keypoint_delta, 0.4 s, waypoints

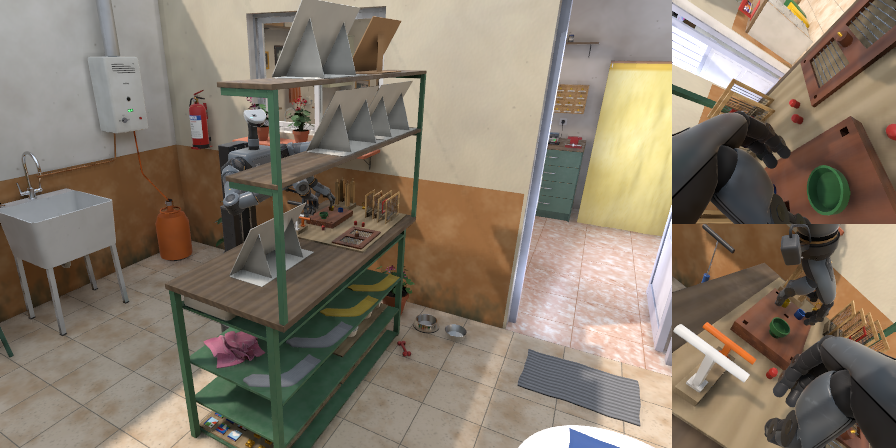R -144 802 2228, 0 100 0, 47 0 88, 23, tips 17 27 123, 25 66 124, 6 66 124, -13 40 67. L -66 824 2451, 6 95 31, -99 1 15, 64, tips 16 -6 124, 27 -87 125, 6 -87 125, -13 -40 64. Base. Camera 1857, 0 36 93, 100 0 0

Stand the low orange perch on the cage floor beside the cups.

R495496537497500496502500504t500500500i500500500m500500500r500500500 L533448544508505467455505506t501485500i499515500m500515500r500500503 B501500500
